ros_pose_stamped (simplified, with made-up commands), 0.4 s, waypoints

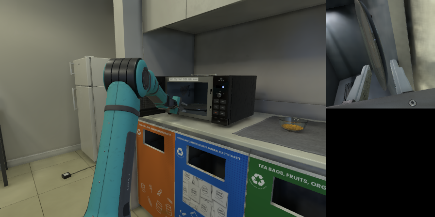R 1012 4 978, 85 -44 -30, -26 13 -96, 34. Base. Camera -183 -248 1187, 93 32 -17, 32 -95 -1
pose: {position: {x: 1.0118, y: 0.0037, z: 0.9777}, orientation: {x: -0.419, y: 0.687, z: -0.507, w: 0.308}}
gripper: {position: 0.0344}
base: {forward: 0.0000, left: 0.0000, turn_left: 0.000}

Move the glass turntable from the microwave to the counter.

pose: {position: {x: 1.0405, y: -0.0119, z: 0.9714}, orientation: {x: -0.424, y: 0.688, z: -0.502, w: 0.308}}
base: {forward: -0.0001, left: 0.0000, turn_left: 0.000}
